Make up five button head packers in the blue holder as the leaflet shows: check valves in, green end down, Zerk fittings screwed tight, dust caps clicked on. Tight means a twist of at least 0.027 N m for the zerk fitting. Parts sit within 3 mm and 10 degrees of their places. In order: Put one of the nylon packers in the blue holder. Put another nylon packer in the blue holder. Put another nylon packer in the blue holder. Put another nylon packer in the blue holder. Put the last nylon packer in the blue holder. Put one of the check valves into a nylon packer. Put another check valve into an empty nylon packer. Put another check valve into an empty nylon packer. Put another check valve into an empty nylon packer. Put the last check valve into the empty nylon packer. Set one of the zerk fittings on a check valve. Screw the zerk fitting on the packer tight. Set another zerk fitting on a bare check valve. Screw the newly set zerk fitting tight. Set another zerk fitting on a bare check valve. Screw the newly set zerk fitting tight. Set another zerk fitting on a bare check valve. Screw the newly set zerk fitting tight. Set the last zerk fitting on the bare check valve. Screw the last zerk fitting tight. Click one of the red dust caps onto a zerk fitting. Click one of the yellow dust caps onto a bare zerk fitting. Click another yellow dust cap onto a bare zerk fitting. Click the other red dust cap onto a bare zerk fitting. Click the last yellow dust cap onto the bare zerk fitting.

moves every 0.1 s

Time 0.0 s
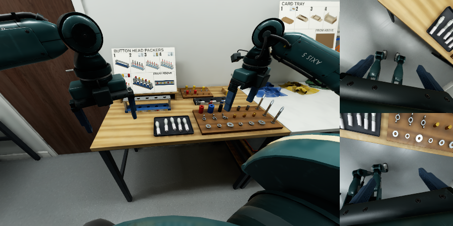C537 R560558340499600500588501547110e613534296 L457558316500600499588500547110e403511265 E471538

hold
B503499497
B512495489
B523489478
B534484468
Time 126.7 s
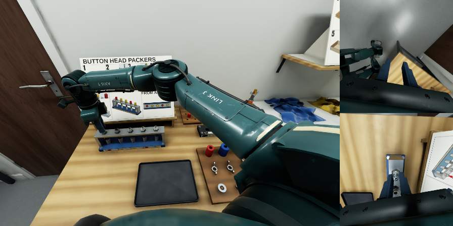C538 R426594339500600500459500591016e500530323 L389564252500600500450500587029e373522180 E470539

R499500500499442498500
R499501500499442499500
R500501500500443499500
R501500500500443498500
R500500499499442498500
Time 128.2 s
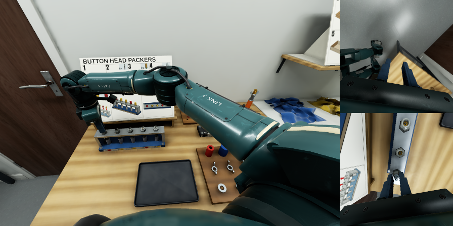C538 R426594339500600500554500416016e499534323 L389564252500600500450500587029e373522180 E470539

R500500500499443499500
R500500500499443498500
R500500500499442498500
R500500500499443499500
R500500500499443499500
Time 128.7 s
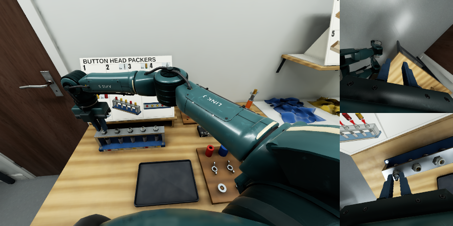C538 R426594339500600500600500508016e500535324 L389564252500600500450500587029e373522180 E470539

R500500500499446498490
R500500500500466499500
R500500500500489500500
hold
hold
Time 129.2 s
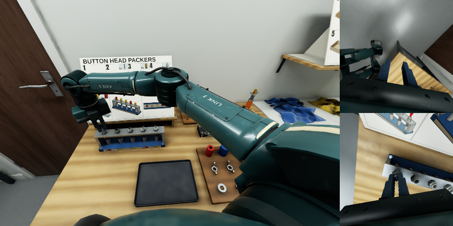C538 R426594340500600500583500556010e500535324 L389564252500600500450500587029e373522180 E470539

hold
R500501500500524500500
R500501500501548501500
R500501500501556501500
R500501500501558502500
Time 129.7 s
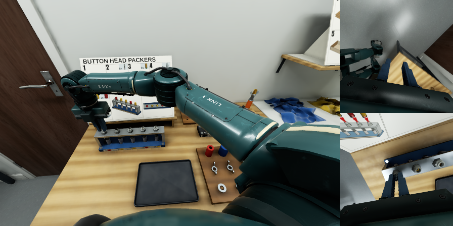C538 R426594340501600500600499492010e499535324 L389564252500600500450500587029e373522180 E470539

R499501500501558502500
R499500500501558502500
R499500500501556502500
R499501500501557502500
R499501500501558502500e500494499
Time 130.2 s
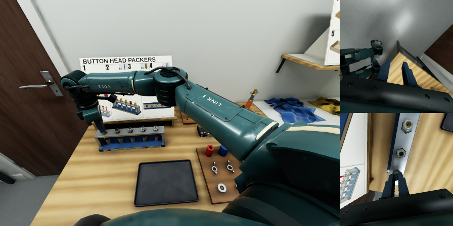C538 R426594339500600500539500408010e499535324 L389564252500600500450500587029e373522180 E470539

R499500500501558502500
R499500501501558502500
R499500501501557502500
R499500501501558502500
R499500501502557502500
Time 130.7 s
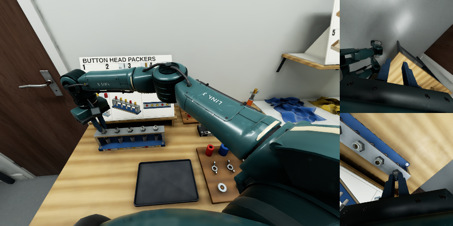C538 R426593339500600499436500423010e499532323 L389563252500600500450500587029e373522180 E470539

R499500501502557502500
R499500501501558502500
R500500501501558502500
R500500501501557502500
R500500501501558502500
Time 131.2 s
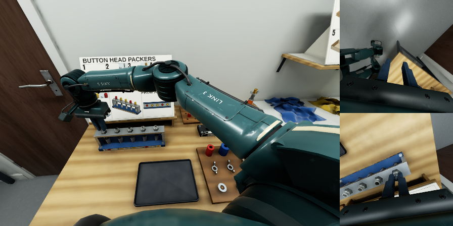C538 R426593339500600500402500522010e500531323 L389563252500600500450500587029e373522180 E470539

R500500501501558501500
R500500501501558501500
R500500501501557502500
R500500501501557502500
R500500501501553502500
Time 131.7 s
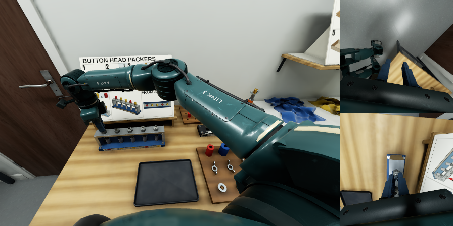C538 R426593339500600500474500597010e499530323 L389563252500600500450500587029e373522180 E470539

R500500501501532501500
R500500501500511500514
R500500500500502500506
hold
hold
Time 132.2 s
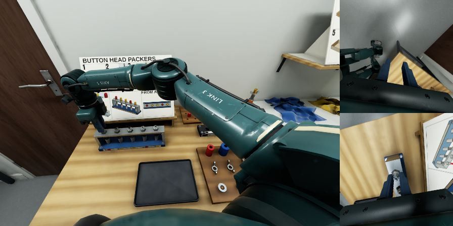C538 R426593339500600500493500600016e499529323 L389563252500600500450500587029e373522180 E470539

R500501500500496500500
R500501500500476499500
R500500500500454499500
R500500500499444499500
R500500500499442498500
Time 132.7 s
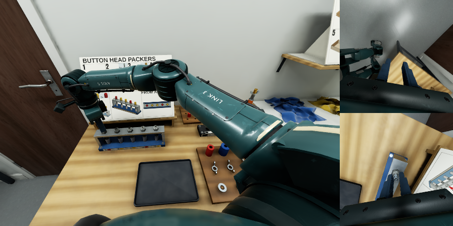C538 R426593340500600500431500573016e500530323 L389563252500600500450500587029e373522180 E470539

R500500500499443498500
R499500499499443499500
R500500500500443499500
R500500500500442498500
R500500500499442498500
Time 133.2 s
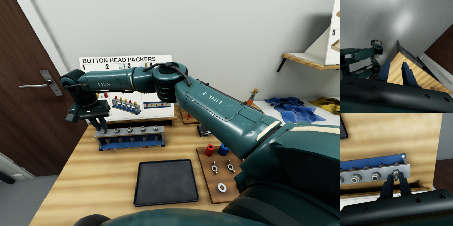C538 R426593339500600500404500472016e499532323 L389563252500600500450500587029e373522180 E470539

R499500500499443499500
R500500500499444499500
R500500500499443498500
R500500500500443498500
R500500500499443499500
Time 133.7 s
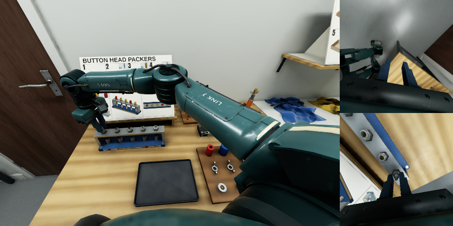C538 R426593339500600500480500402016e499533323 L389563252500600500450500587029e373522180 E470539

R500500500499442499500
R500501500499443498500
R500501499499442498500
R500500500499443499500
R500500501499443499500
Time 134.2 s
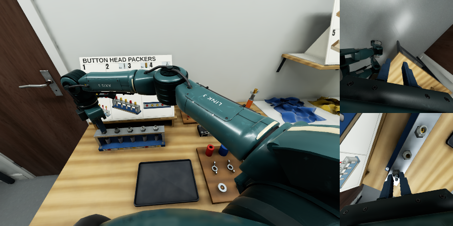C538 R426593340500600500577500437016e500534324 L389563252500600500450500587029e373522180 E470539

R500500500499442499500
R500500499499443498500
R500500500500442498500
R499500500499443499500
R500500500499446499490
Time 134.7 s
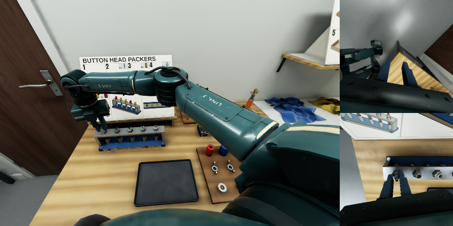C538 R426593339500600500592500539016e500535324 L389563252500600500450500587029e373522180 E470539

R500500500500467499500
hold
hold
R500500500500500500500
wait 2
R500500500500524500500
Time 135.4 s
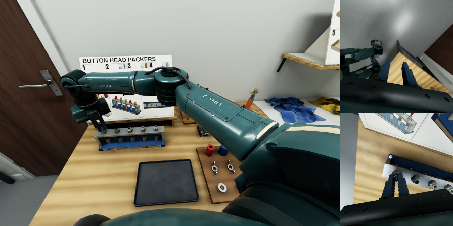C538 R426593339500600500585500552010e500535324 L389563252500600500450500587029e373522180 E470539

R500500500501548501500
R500500500501556502500
R499500500501558502500
R499500500501558502500
R499500500501557502500e499496500
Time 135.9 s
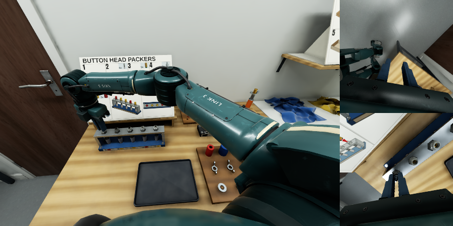C538 R426593339500600500587500450010e500535324 L389563252500600500450500587029e373522180 E470539

R499500500501558502500
R499500500501557502500
R499500500501557502500
R499500500501557502500
R499500501501557502500
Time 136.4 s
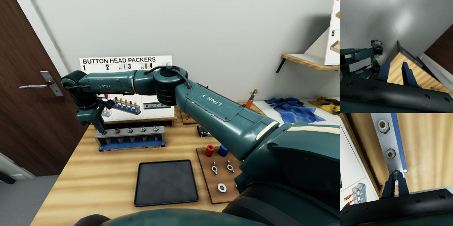C538 R426594339500600499496499400010e500534324 L389564252500600500450500587029e373522180 E470539

R499500501501557502500
R499500501502558502500
R499500501502557501500
R499500501501557502500
R499500501501558502500
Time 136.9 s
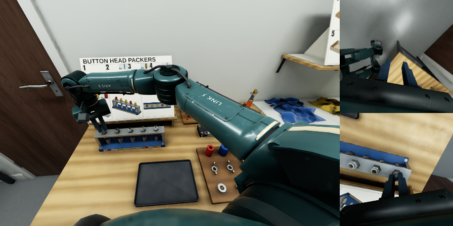C538 R426594339500600499409500458010e500533324 L389564252500600500450500587029e373522180 E470539

R499500501501557502500e498493499
R499500501502558501500
R499500501502558501500
R500500501501557502500
R500500501501557502500
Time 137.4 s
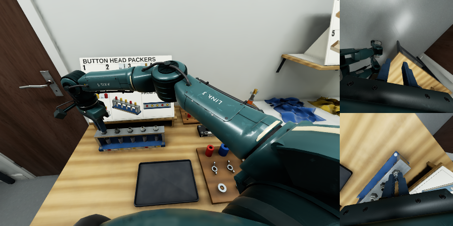C538 R426594339500600500420500561010e499531323 L389564252500600500450500587029e373522180 E470539

R500500501501557502500
R500500501501558502500
R500500501501553501500
R500500501501533500500
R500500501501513500515
